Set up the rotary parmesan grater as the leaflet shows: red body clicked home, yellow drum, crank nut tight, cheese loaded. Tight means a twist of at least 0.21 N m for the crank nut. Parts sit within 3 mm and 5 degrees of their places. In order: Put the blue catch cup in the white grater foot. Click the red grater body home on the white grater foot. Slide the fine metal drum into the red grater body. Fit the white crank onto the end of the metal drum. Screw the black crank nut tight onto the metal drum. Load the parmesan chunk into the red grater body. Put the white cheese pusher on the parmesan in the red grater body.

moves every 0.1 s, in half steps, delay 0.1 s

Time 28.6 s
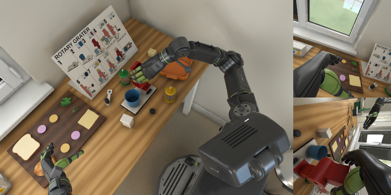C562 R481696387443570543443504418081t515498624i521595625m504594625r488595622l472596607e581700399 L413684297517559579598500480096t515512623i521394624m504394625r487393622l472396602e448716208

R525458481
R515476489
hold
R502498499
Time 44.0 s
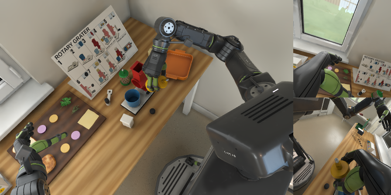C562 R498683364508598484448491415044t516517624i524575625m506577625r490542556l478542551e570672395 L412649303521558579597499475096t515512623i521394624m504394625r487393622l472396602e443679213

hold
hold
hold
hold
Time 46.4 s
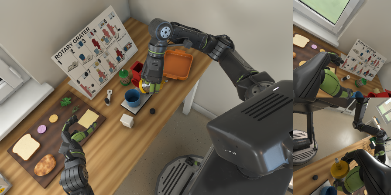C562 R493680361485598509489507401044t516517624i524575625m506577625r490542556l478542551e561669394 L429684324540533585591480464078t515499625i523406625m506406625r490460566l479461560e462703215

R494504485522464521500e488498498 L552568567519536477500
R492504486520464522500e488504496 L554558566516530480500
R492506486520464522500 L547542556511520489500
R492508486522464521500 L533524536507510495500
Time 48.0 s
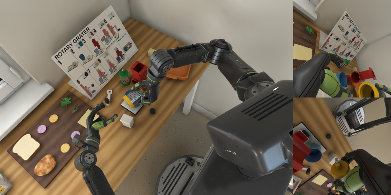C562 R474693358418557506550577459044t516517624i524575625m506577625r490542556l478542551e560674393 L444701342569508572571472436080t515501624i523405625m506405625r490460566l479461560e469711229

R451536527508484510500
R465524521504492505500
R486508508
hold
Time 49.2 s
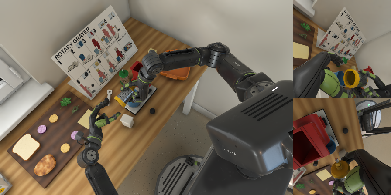C562 R463701363413549499548584473044t516517624i524575625m506577625r490543556l478542551e558676391 L448702345571506570569472433080t515501624i523405625m506405625r490460566l479461560e470711232

L528502525
L519500514
L509498505
hold
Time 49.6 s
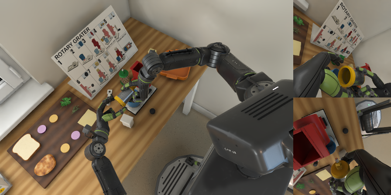C562 R463701363413549499548584473044t516517624i524575625m506577625r490543556l478542551e558676391 L454703351572505570568472432080t515501624i523405625m506405625r490460566l479461560e472713236

hold
Lt500498500i500503500m500501500
Lt500494500i500506500m500505500
Li500506500
Lt500494500i500506500m500505500
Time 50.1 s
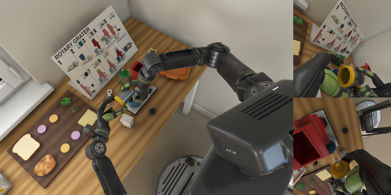C562 R463701363413549499548584473044t516517624i524575625m506577625r490543556l478542551e558676391 L454703352572505570568472432073t515497624i523409625m506408625r490460566l479461560e472713236

Lt500495500i500506500m500505500
Lt500495500i500506500m500505500
Lt500495500i500506500m500505500
Lt500495500i500505500m500505500
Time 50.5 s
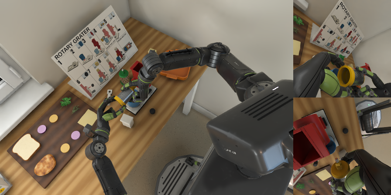C562 R463701363413549499548584473044t516517624i524575625m506577625r490543556l478542551e558676391 L454703352572505570568472432060t515491624i523417625m506414625r490460566l479461560e472713236

Lt500495500i500505500m500505500
Lt500501500i500500501m500505500
Lm500505500
Lt500490499i500505499m500504499r500500499l500500499
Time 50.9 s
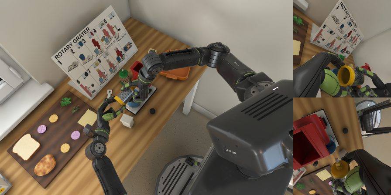C562 R463701363413549499548584473044t516517624i524575625m506577625r490543556l478542551e558676391 L454703352572505570568472432056t515490624i524419626m506419626r490460566l479461560e472713236

Lt502471496i499514498m500510497r500500497l500500497
Lt503457489i499520496m500517495l501500497
Lt503456487i498521496m500519494r500500497
Lt503456486i498523495m499522493r500500497l501499497
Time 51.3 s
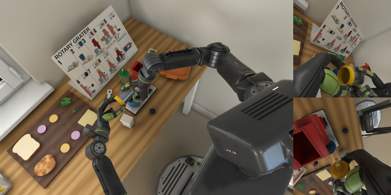C562 R463701364413549499548584473044t515517624i524575625m506577625r490543556l478542551e558676391 L454703352572505570568472432051t515487624i524421625m506420625r490460564l479461557e472713236

hold
Lr500500497l500500498
Lr500500497l500500498
Rt502527493i498487498
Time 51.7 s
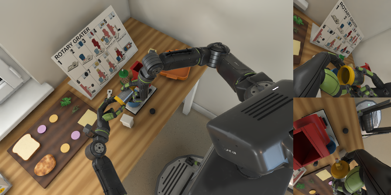C562 R463701364413549499548584474044t515517624i524575625m506577625r490543556l478542551e558676391 L454703352572505569568472432051t515486624i524421625m506420625r490460560l479460554e472713236

Rt501513498i499494499m500492498 Lt504457486r500499497l500499498
Rt500499500i500501500m500501500
Rt500498500i500502500m500502500
Rt500496500i500504500m500504500 Lr499499499l500499499
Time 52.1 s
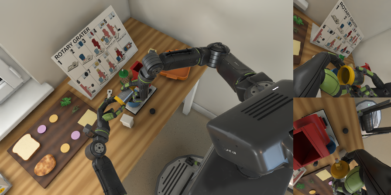C562 R463701363413549499548584473047t515515624i524576625m506579626r490543556l478542551e558676391 L454703352572505569568472432051t515486624i524421625m505420625r490459557l479459552e472713236

Rt500489500i500511500m500511500r500499502l500499502
Rt500486500i500517500m500514500r500497504l500499503
Rt500490500i500513500m500509500r500498507l501498506 Lm500522494r500498499
Rt500496500i500505500l500500504
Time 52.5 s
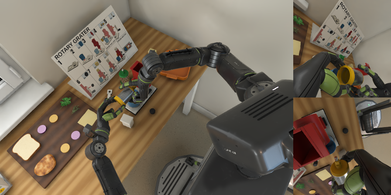C562 R463701363413549499548584473072t515503624i524591626m506591626r490541559l478540553e558676391 L454703352572505570568472432051t515486624i524421625m505420625r490458556l478459551e472713236

Ri500499500m500499500r500500504l500500502
Rt500501500r500500502l500500502
Rr500500502
Rr500500502
Rl500500501
Rl500500501
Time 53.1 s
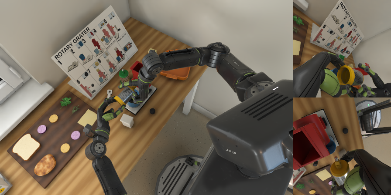C562 R463701363413549499548584473074t515502624i524592625m506591626r490541566l478540558e558676391 L454703352572505570568472432051t515486624i524421625m506420625r490457556l478459551e472713236

hold
R519488499
R547472498
R560460503496508500500l501499501
R558458510488522498500
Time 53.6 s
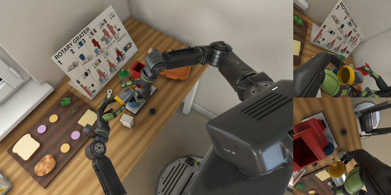C562 R468698363413549499548584473074t515502624i524592625m506591626r490541566l478540559e562675392 L454703352572505570568472432051t515486624i524421625m506420625r490457556l478459551e472713236

R545462518481534497500
R526468521477542497500
R516472523474548496500 L499494498500498500500
R514476522474548496500 L500486496499496503500
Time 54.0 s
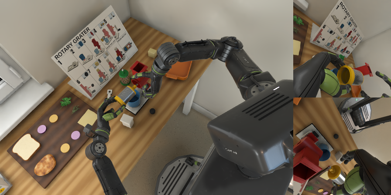C562 R478690368415551513540578453074t515502624i524592625m506591626r490541566l479539560e570672395 L454703352572505570568472432051t515486624i524421625m506420625r490457556l478459551e472713236

R514476522472548496500 L500488496495488509500
R514476522472548496500 L498498496491478515500
R514478522472548496500 L497512497490472524500
R514480522472546496500 L494526500491470530500
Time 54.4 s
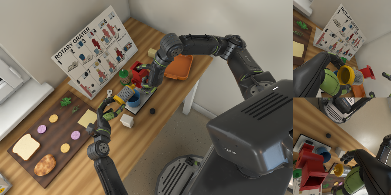C562 R481686374425558531520565426074t515502624i524592625m506591626r490541566l479539560e573671395 L453702352564512576575474440051t515486624i524421625m506420625r490457556l478459551e473713234

R514480522472546496500 L494540511502484530500
R512480523472548496500 L497552523515506524500
R511482521472548496500 L500550526520518516500
R510484520472546496500 L501536523518518507500
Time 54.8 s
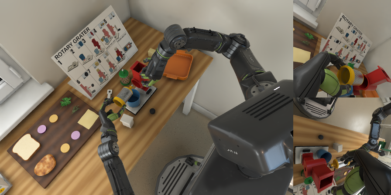C562 R485682380440568542492547412074t515502624i524592625m506591626r490541566l479539560e576669396 L452711355553522582585491448051t515486624i524421625m506420625r490457556l478459551e476715233

R510486520472544496500 L502516514514512503500
R512484519471546497500 L502502506
R512486519471546497500
R512488519471546497500
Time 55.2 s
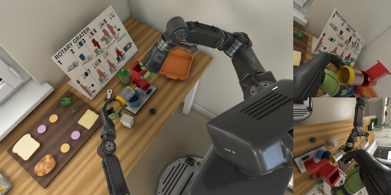C562 R487680385457579544461528412074t515502624i524592625m506591626r490541566l479539560e578669396 L453716359560516579580500440051t515486624i524421625m506420625r490457556l478459551e471712235

R510490518471546497500 L501498497
R508490518470546500500
R508492518470544500500
R510492518470544500500
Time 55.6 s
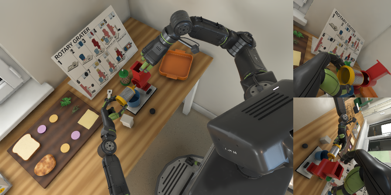C562 R490678389472589536433509426074t515502624i524592625m506591626r490541566l479539560e582668396 L453716359560517579580500440051t515486624i524421625m506420625r490457556l478459551e471712235

R511494517470544500500
R510494518470544500500
R509496516468542501500
R507498517468542501500 Li497524495m500522494
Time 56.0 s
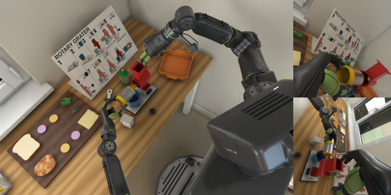C562 R493677393482596522412494452074t515502624i524592625m506591626r490541566l479539560e586668396 L453716359560517579580499440051t515486624i524421625m506420625r490457556l478459551e471712235

R507500517468544501500
R509500516468544502500
R509502516467542503500
R509502516467542503500
